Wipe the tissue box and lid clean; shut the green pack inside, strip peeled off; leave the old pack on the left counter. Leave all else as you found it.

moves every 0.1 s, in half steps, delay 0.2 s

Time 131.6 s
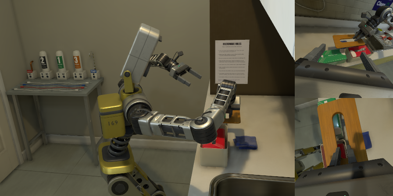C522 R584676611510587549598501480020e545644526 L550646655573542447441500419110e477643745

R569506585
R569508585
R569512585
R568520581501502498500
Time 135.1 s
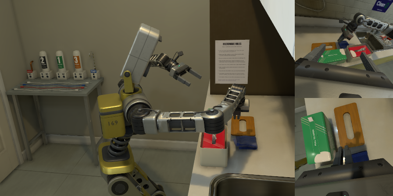C522 R595688626512587549597500477007e550647535 L550646655573542447441500419110e477643745

R435462423500496500500
R433464423
R435462423
R435462423
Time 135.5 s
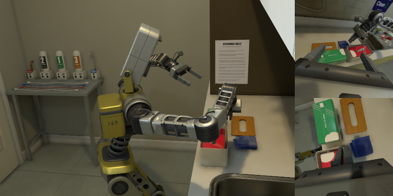C522 R581680609511586549598499479007e539646518 L550646655573542447441500419110e477643745

R435462423500498502500
R433462423
R433462423499496502500
R449472442
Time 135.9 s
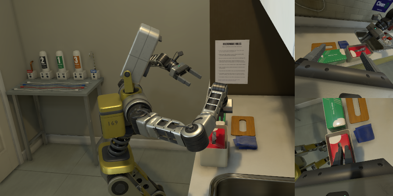C522 R567672593511586549598499479007e525646504 L550646655573542447441500419110e477643745

R475486471
hold
hold
hold
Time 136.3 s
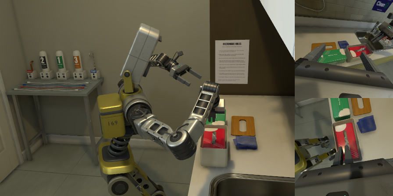C522 R558667583510587549598500481007e518647500 L550646655573542447441500419110e477643745

hold
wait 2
R513524501499502486540
R525546502496502474540
R530556503495500470529
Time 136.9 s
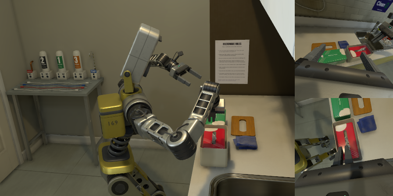C522 R559669583513587548598496480022e517647499 L550646655573542447441500419110e477643745

R530554505493502471500
R527552508494502473500
R525548511496502476500e496502499
R521544511e505500503
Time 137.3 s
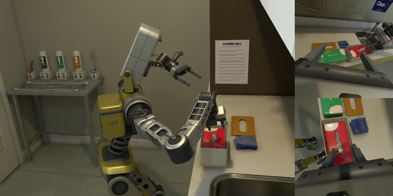C522 R566681585531584544595475480051e515650498 L550646655573542447441500419110e477643745

R518538514499500496500e516506507
R516538517e524510513
R515536519e521504511
R503526514e511504504
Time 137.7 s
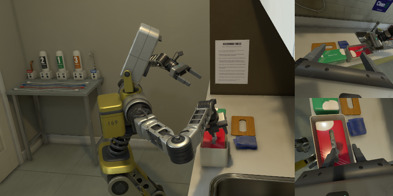C522 R570690588536582543593469480051e518651499 L550646655573542447441500419110e477643745

R489512507
R481512505
R481510505500500502500
R486510503503500512500
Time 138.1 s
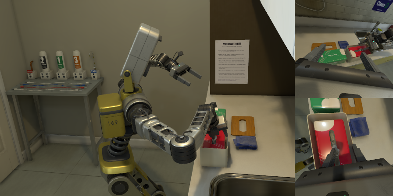C522 R569694590536582543593469480051e519652500 L550646655573542447441500419110e477643745

R494514499505500521500
R500518500506500527500
R500518500505500530500
R502516500504500528500
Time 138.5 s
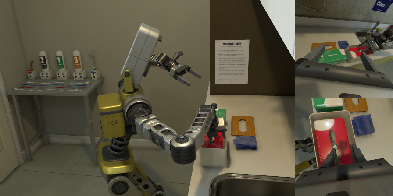C522 R567696590526585546596482479050e520652501 L550646655573542447441500419110e477643745

R502512500506498525500
R502508500504500516500
R500502500501500506500
R500504500
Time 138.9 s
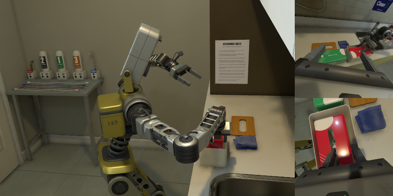C522 R567698590511586549598499479050e523653502 L550646655573542447441500419110e477643745

hold
R502504500500500500497
hold
R500504500500500502497
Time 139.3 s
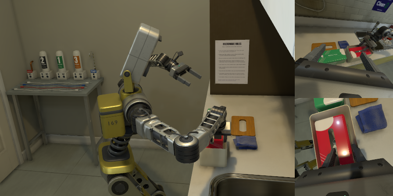C522 R567698590511586549598499479048e523653502 L550646655573542447441500419110e477643745

hold
R498504500500500502497
hold
R498504500499500502497
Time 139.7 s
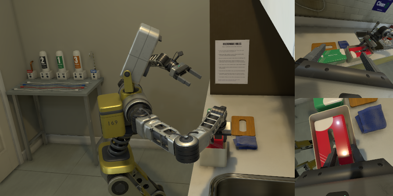C522 R568698590511586549598499479044e523653502 L550646655573542447441500419110e477643745

hold
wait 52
R498502500
R500488500
R502468500500500500500
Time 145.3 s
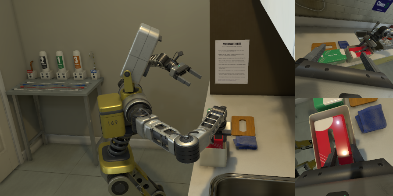C522 R568698590511587549598500479043e523653502 L550646655573542447441500419110e477643745

R504432499501500496500
R502406500498500492500
R498392500498500490500
R500394500498502490500e506464507
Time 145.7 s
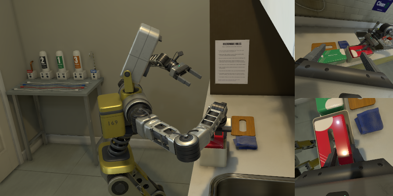C522 R568688590512586549598498479043e523650503 L550646655573542447441500419110e477643745

R517424492501514494500
R535460484501526498500
R548486477502534500500
R554496475502538501500
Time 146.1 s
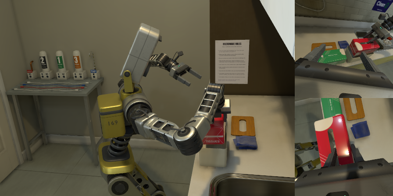C522 R570670589520586547596492473043e524645504 L550646655573542447441500419110e477643745

R554498475502538501500
R554500475500538502500
R553500473500538502500
R551498474502538501500
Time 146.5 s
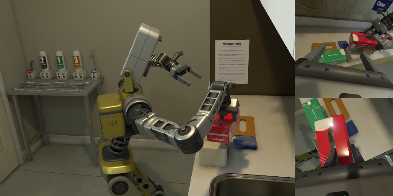C522 R581669583531586541585494448043e526644505 L550646655573542447441500419110e477643745

R551498472502538501500
R551500474502538501500
R551500474502538501500
R551498472502538501500
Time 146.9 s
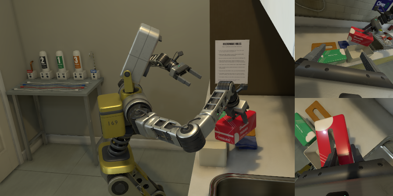C522 R593669577540586532567496426043e528644507 L550646655573542447441500419110e477643745

R551498472502538501500e513490513
R549500474502538501500e516488517
R544504477502538501500e516492517
R540510476500538502500e516494517
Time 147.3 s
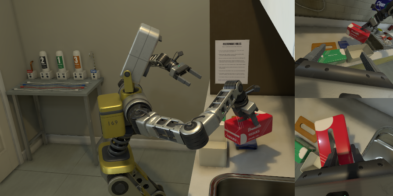C522 R604669572546586521543498410043e531642510 L550646655573542447441500419110e477643745

R536516477500536502500
R534526480502532500500
R529558485502520500500
R524588488
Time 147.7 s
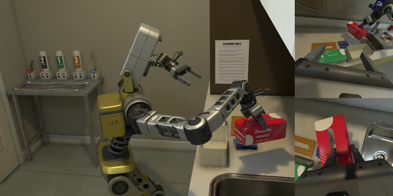C522 R612671567549587508517500402043e535642514 L550646655573542447441500419110e477643745

R513604493
R503598497500500500500
R498576500
R500552500
